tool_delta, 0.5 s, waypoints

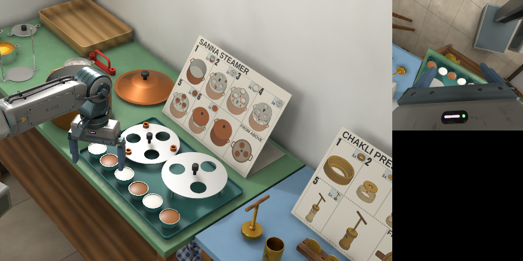R -168 1012 1081, 4 100 -8, -97 6 22, 110. Camera 1271, 5 64 77, 100 -8 0

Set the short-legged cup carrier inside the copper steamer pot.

R372496524514510443500
